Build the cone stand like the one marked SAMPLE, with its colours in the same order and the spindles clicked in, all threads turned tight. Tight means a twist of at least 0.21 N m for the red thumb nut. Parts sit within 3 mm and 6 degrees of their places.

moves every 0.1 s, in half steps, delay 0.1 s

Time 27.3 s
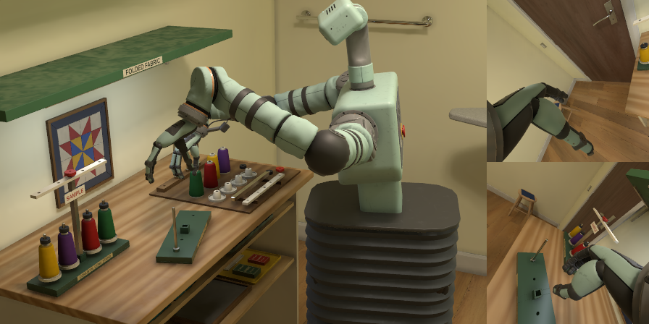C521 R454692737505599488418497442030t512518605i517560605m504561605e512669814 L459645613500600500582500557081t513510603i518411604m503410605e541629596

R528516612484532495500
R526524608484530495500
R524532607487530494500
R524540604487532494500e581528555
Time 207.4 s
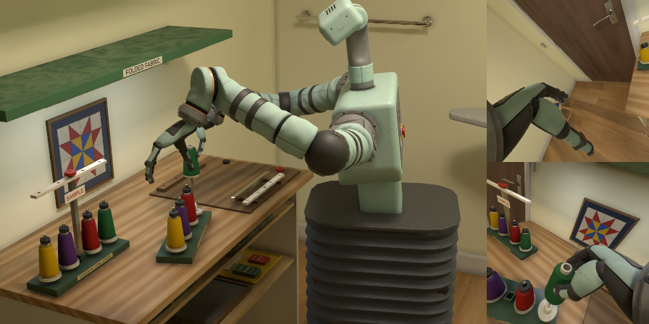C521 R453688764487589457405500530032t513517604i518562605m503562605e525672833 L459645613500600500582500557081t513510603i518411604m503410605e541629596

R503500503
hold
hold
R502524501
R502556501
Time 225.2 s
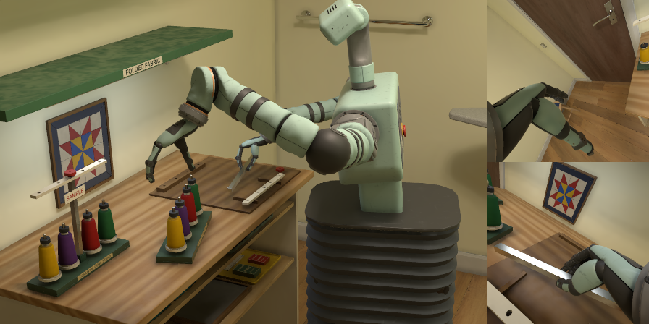C521 R490718819480593469406490532010t513529604i518551605m503551605e591676854 L459644614500600500582500557081t513510603i518411604m503410605e541628596

R441424468519472515500
R442424466520472516500
R444424465520472516500
R442424466519472515500
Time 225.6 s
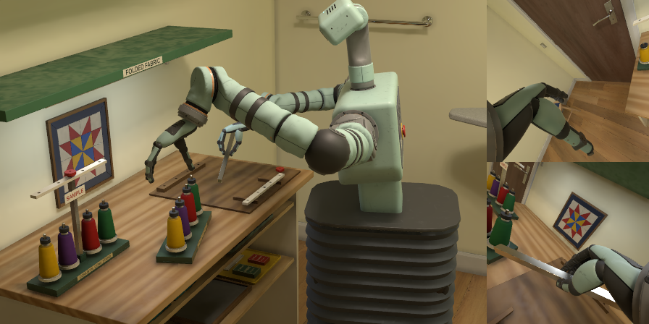C521 R476702812475595480403477508010t513529604i518550605m503551605e576672856 L459645614500600500582500557081t513510603i518411604m503410605e541628596

R442424466520472513500
R444424468522472515500
R444424468520472516500
R444424468520472516500
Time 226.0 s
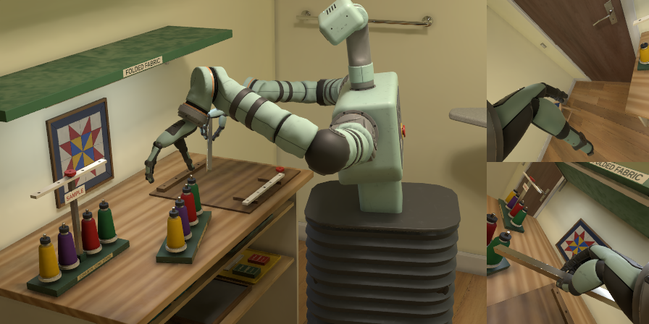C521 R463686805469594489407467483010t512529604i518550605m503551605e560667855 L459645614500600500582500557081t513510603i518411604m503410605e541628596

R449430464520472516500
R454440461519470515500
R465454454519472515500
R476468447520472516500
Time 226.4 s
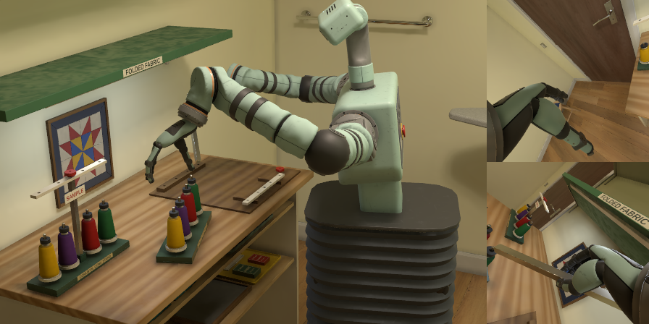C521 R451673797460592495418462458010t512529604i518550605m503551605e546663851 L459645614500600500582500557081t513510603i518411604m503410605e541629596

R486486440522472515500
R497500433520472513500
R509518425519472515500
R518530420520472516500
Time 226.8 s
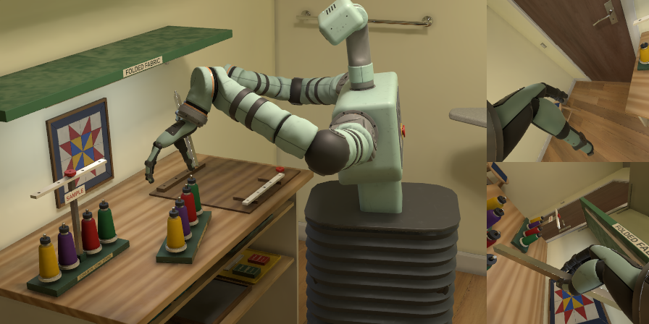C521 R448671783451587500433463436010t512529604i518550605m503551605e537663846 L459645614500600500582500557081t513510603i518411604m503410605e541629596

R522536418522472515500
R525540415520472513500e476540466
R528542414520472513500
R526542416520472513500
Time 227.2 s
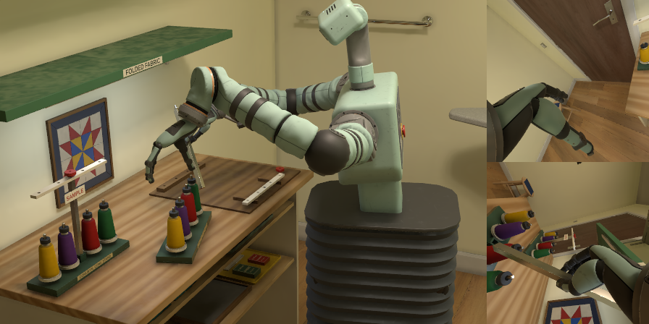C521 R452680764441581502453468418010t513529604i518550605m503551605e532670839 L459645613500600500582500557081t513510603i518411604m503410605e541629596

R525540418520472513500
R522540418520470513500
R512536428520470513500
R494530441518474512500
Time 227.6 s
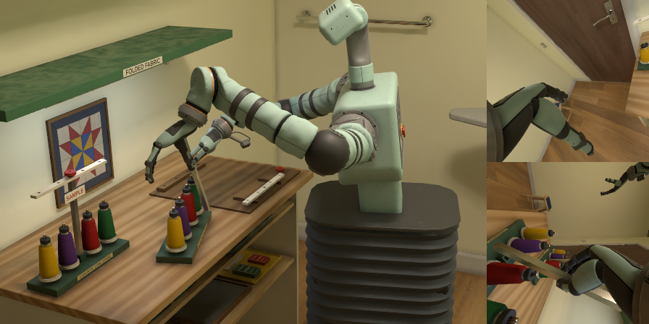C521 R456690745432574501476479405010t513529604i518550605m503551605e526677830 L459645613500600500582500557081t513510603i518411604m503410605e541629596

R462520462511484509500
R434512480
R438504497
R458496505
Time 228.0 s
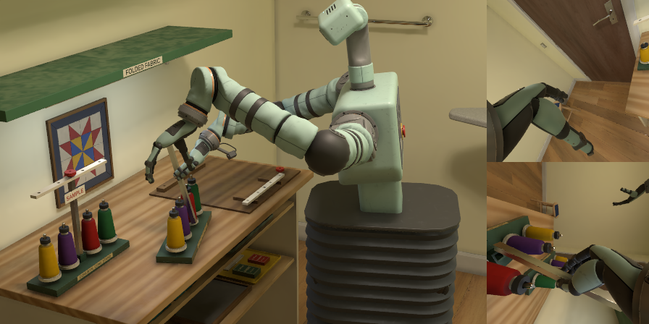C521 R446695737429570499486485402010t513529604i518550605m503551605e520676822 L459645613500600500582500557081t513510603i518411604m503410605e541629596

R481494508
R498494506
hold
hold
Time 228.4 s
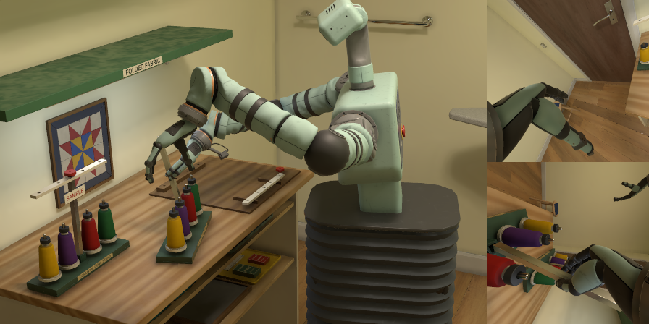C521 R442695738429570499486484402010t513529604i518550605m503551605e518674820 L459645613500600500582500557081t513510603i518411604m503410605e541629596

R502496501
hold
hold
hold
R503496503496498499500
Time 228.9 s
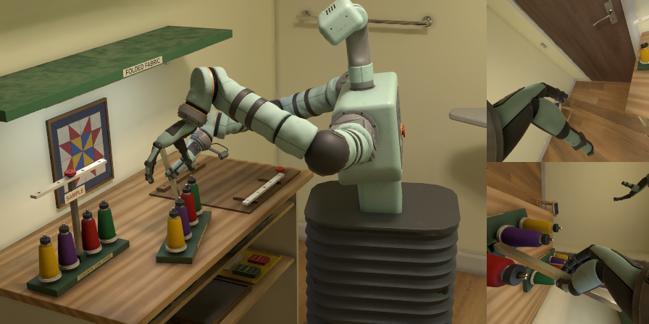C521 R442695738429570499486484402010t513529604i518550605m503551605e518674820 L459645613500600500582500557081t513510603i518411604m503410605e541629596

R500496503490498497500
R500496503491498495500t501510498m500495498
R502498501494498498500
R500504503
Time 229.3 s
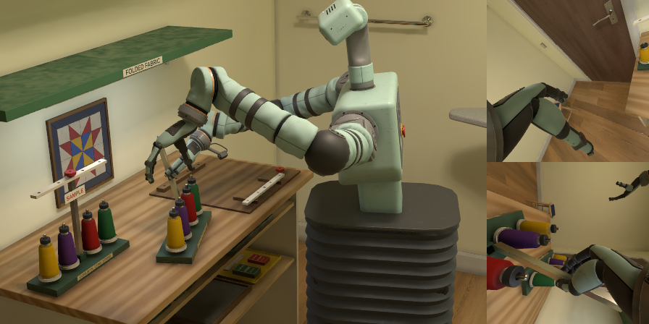C521 R441695738430572495487480403010t513528604i518550605m503551605e518674821 L459645613500600500582500557081t513510603i518411604m503410605e541629596

R499510504
R502508504
R502504504
R497502507
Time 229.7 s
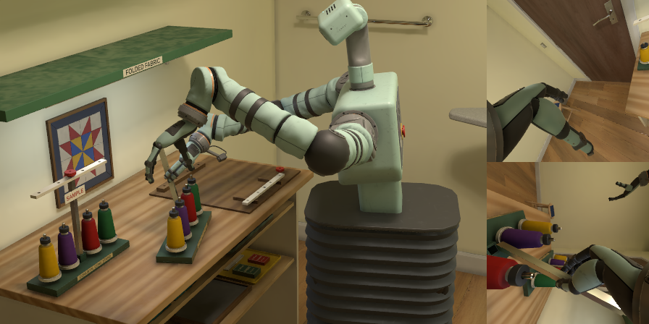C521 R441697739430572494487479403010t513528605i518550605m503550605e518675821 L459645613500600500582500557081t513510603i518411604m503410605e541629596

R492504514
R491504518
R493506518
R509502508504500511500t500512496m501498498
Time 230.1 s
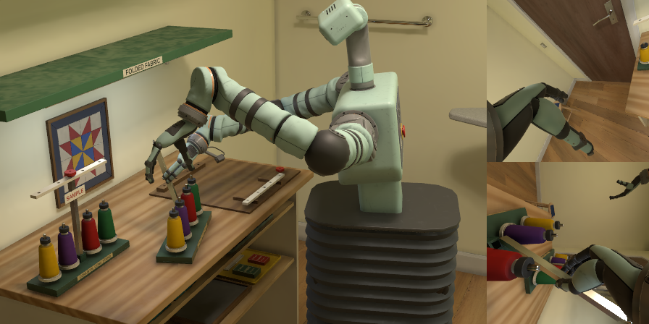C521 R439698741430572494487479403010t513528605i518550605m503550605e519675822 L459645613500600500582500557081t513510603i518411604m503410605e541629596

R528496494510500523500
R538494482514500527500
R544496471519500528500
R547498464520500529500
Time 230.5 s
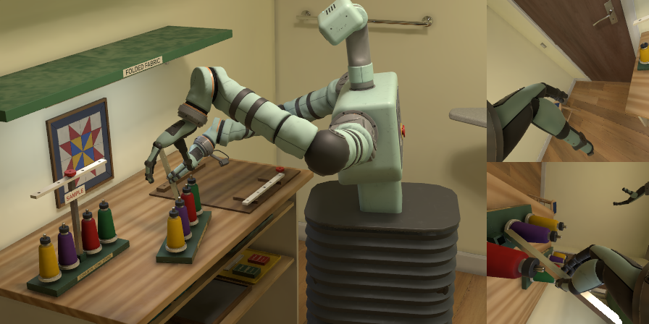C521 R443698740422562498490483402010t513528605i518550605m504550604e522681822 L459645614500600500582500557081t513510603i518411604m503410605e541629596

R546494462519500528500
R532494477512502517500
hold
hold
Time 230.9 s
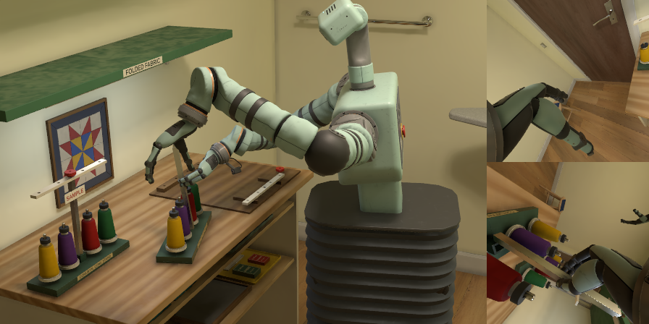C521 R451698733412547505491494401010t513528605i518550605m504551604e526690817 L459645613500600500582500557081t513510603i518411604m503410605e541629596

hold
R502514501
R502530501
R503530503
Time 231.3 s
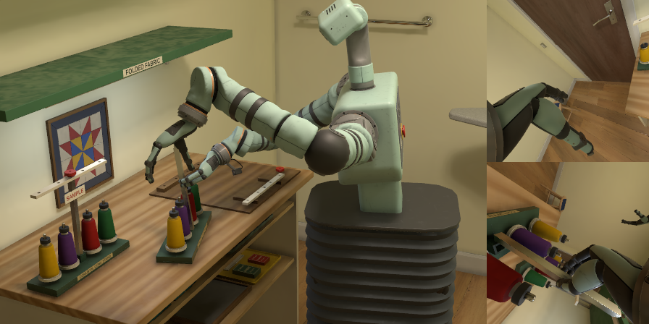C521 R451699733412547506491495401010t513528605i518550605m504551604e526691816 L459645614500600500582500557081t513510603i518411604m503410605e541628596

R504524501t501508498i499494498m500498500
R503516503t502503499i500498499m500499500
Rt502499500i500501500m500501500
R502502501t502499500
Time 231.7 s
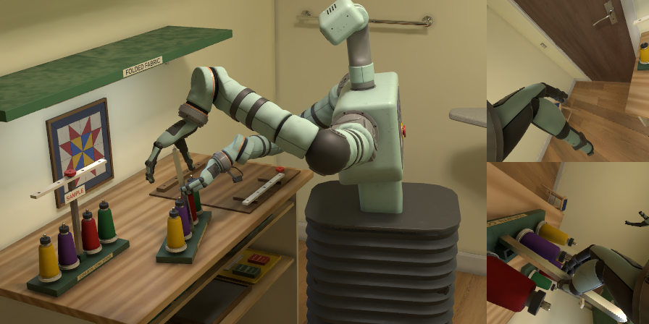C521 R451704733411546506491494401010t510528605i518551605m504551605e528694816 L459645613500600500582500557081t513510603i518411604m503410605e541628596

Rt502498500i500502500m500502500
Rt501498500i500503500m500503500
Rt501494500i500506500m500506500
hold
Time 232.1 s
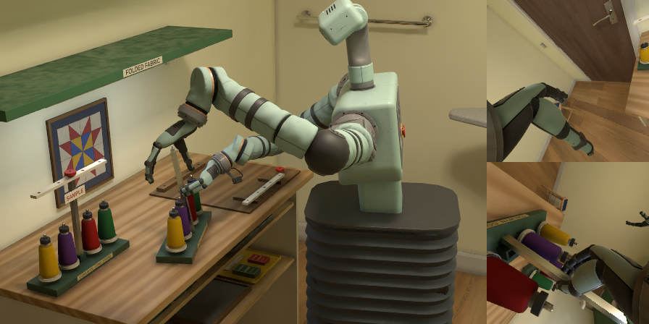C521 R451705733412546506491495401015t512525605i518553605m504553605e528694816 L459645613500600500582500557081t513510603i518411604m503410605e541629596

R517490501
R536480500m499501501
R544468499
R544460499
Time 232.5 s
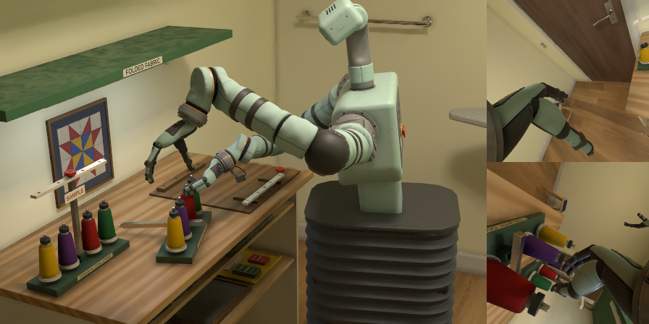C521 R454703733412547506491494401025t513520605i518558606m504558605e530695817 L459645613500600500582500557081t513510603i518411604m503410605e541629596

R531462499
R516468500
R506478502
hold
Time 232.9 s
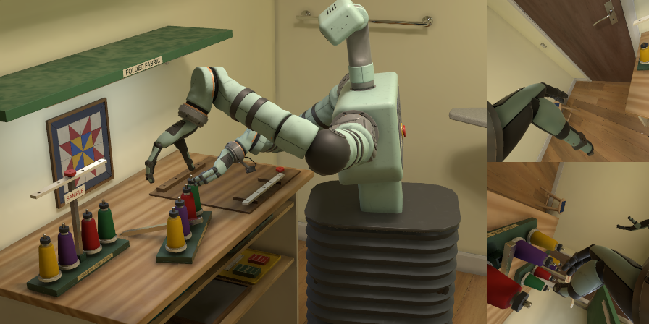C521 R461696733412546506491494401025t513520605i518558606m503558605e529694818 L459645613500600500582500557081t513510603i518411604m503410605e541628596

hold
R503496500
hold
Rt500499500i500503500m500499499
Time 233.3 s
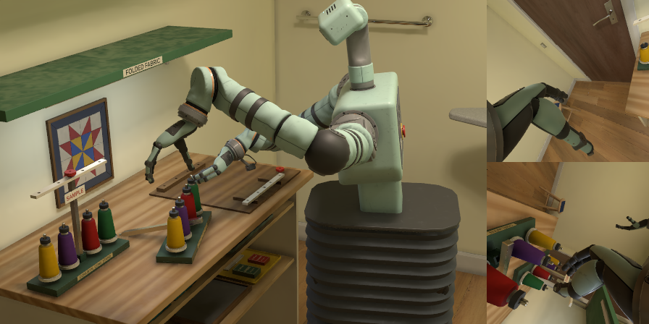C521 R461695733412546506491495401025t513520605i518558606m503558605e529693818 L459645613500600500582500557081t513510603i518411604m503410605e541628596

Rt500491501i499512502m501489492
Rt500480501i497522501m501481479
Rt500474499i495525498m501483468
Rt500478497i496519496m501490470
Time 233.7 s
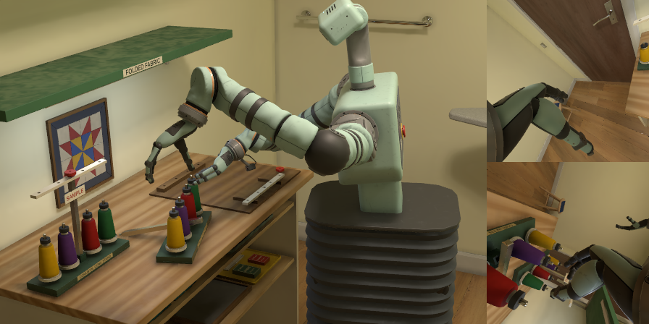C521 R461695733412546506491495401039t513507606i516575607m504542590e529693818 L459645613500600500582500557081t513510603i518411604m503410605e541629596

hold
Ri499504499
Rm500499495
Rm500500496
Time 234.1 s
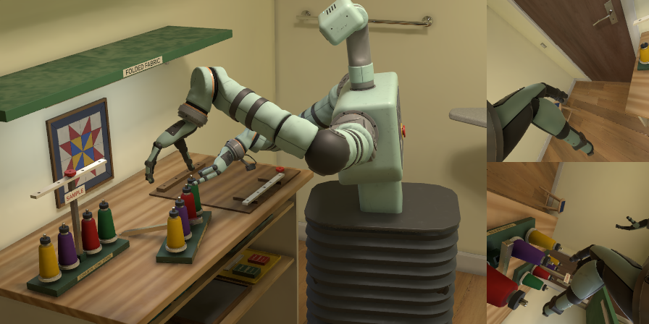C521 R461695733412546506491495401060t513490603i513590604m505537566e529693818 L459645613500600500582500557081t513510603i518411604m503410605e541628596

R502498504t500508501i500497501
R502498507493502497500t500514501i500492501
R503498512483506492500t500516501i500488501
R502498517479510488500t500514500i500490500
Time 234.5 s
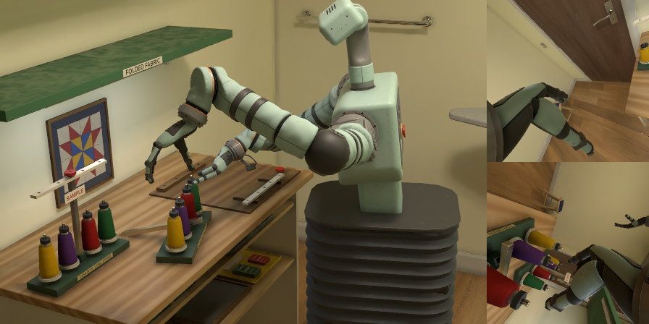C521 R461695734413549505490491401047t513500604i513582606m505537563e530694818 L459645613500600500582500557081t513510603i518411604m503410605e541628596

R502502520474512484500t500514500i500494499
R501502521470514483500t500512500i500493499
R502500522470514483500t500506500i500490499
R502500522471514485500t500503500i500489500
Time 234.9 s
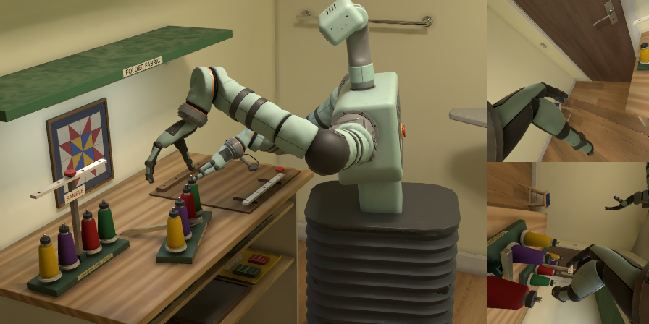C521 R461696738420559502478473406025t513516604i513570605m505537562e534698819 L459645613500600500582500557081t513510603i518411604m503410605e541629596

R502502522471514485500t500502500i500495500
R504502521470514483500t500499500i500498500
R504500521470514483500t501515497i501484497m500500499
R501500521471514485500t500501500i500497500m501500500
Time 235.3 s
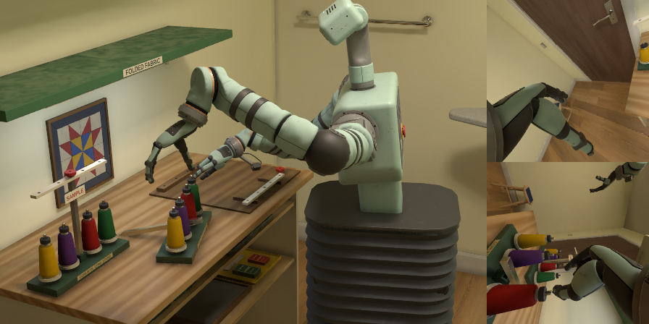C521 R461697742428569495464456417020t513517604i513563605m505537562e540703819 L459645613500600500582500557081t513510603i518411604m503410605e541629596

R501502521471514485500t502517496i502484496m500500499
R502502522471514485500t500494501i500506501m500500501
R504502521470512483500i499507501
R504502521470512483500
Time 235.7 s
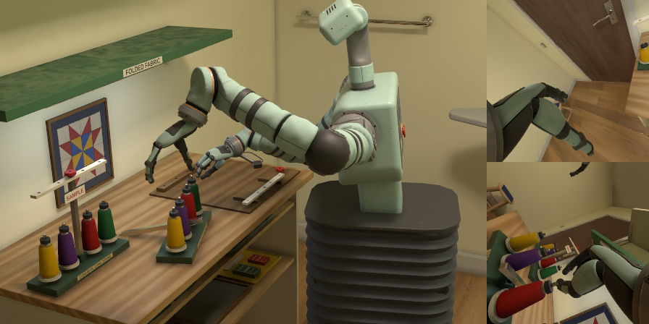C521 R462698746436576486450445433008t513525603i514554604m505537562e546707817 L459645613500600500582500557081t513510603i518411604m503410605e541628596

R504502521473514483500
R504502521473514483500i500501500
R504502524470514483500
R505504532470514483500
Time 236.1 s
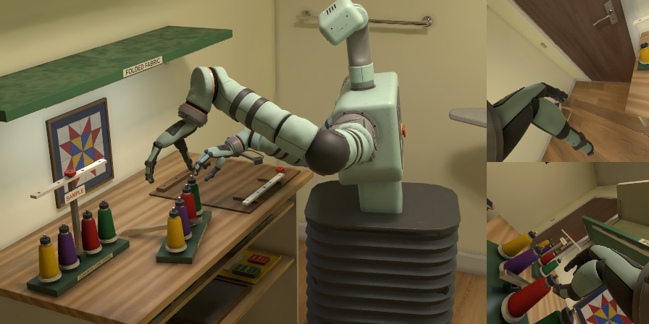C521 R462700750445579474436440452018t513518604i513561605m505537563e551710816 L459645613500600500582500557081t513510603i518411604m503410605e541628596

R507508542471514485500e534514499
R512512556471514485500e542510508
R515512564470514483500e545504518
R517512562470514483500
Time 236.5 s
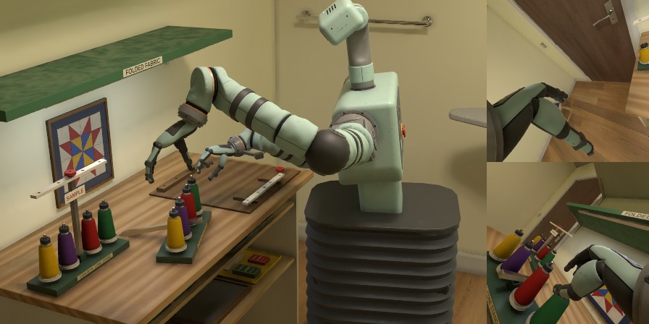C521 R464702760451578462425440473018t513518604i513561605m505537563e559713816 L459645613500600500582500557081t513510603i518411604m503410605e541628596

R518512561473514483500
R521512560473514483500
R524512560471514485500
R528514561470514483500
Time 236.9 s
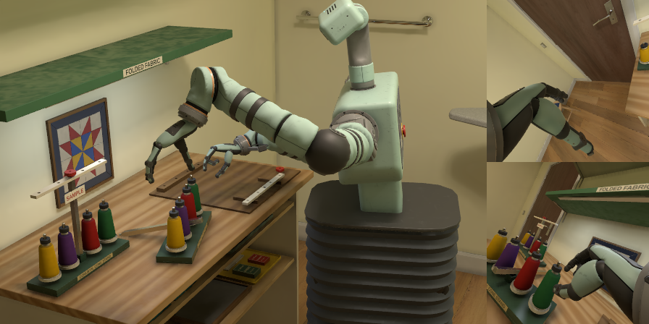C521 R468705773457575449415447494018t513518604i513561605m505537563e569713821 L459645613500600500582500557081t513510603i518411604m503410605e541628596

R534514563471512482500
R539514567473512483500
R545516569471514485500e563488520
R549518567470514483500e569486517
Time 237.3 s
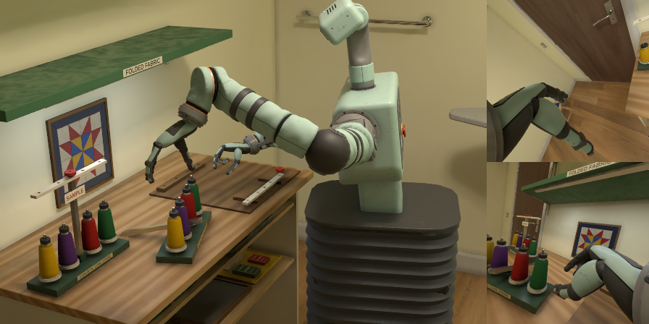C521 R476708786461567437410459513018t513518604i513561605m505537563e580710827 L459645614500600500582500557081t513510603i518411604m503410605e541628596

R553518565470514483500
R557518564473514483500
R561520562473514483500
R569522561470512483500e576468507
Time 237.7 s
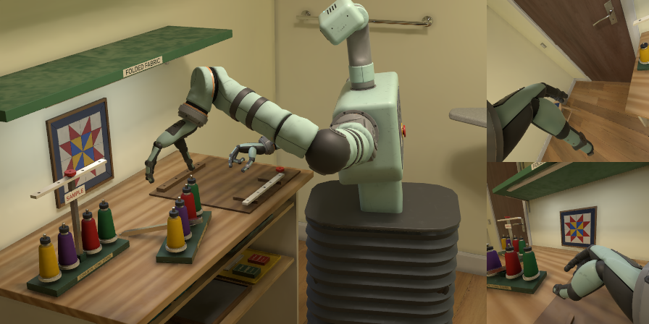C521 R488713800461557428408476531018t513518604i513561605m505537563e596706832 L459645614500600500582500557081t513510603i518411604m503410605e541628596

R578524560470512483500e579470497
R577526554473512483500
R569530545476512486500
R543534527485506493500
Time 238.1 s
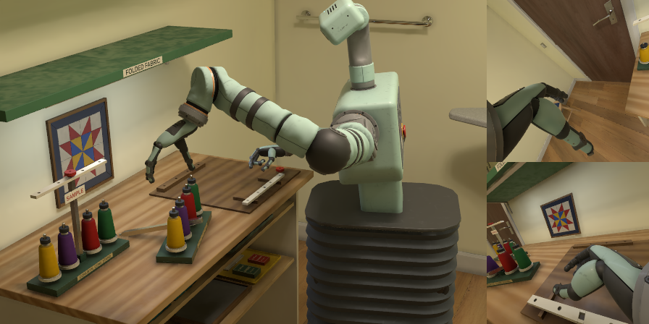C521 R504718813460545420410496543018t513518604i513561605m505537563e613699832 L459645614500600500582500557081t513510603i518411604m503410605e541628596

R518534509
R503518503
R500504500501500498500
hold
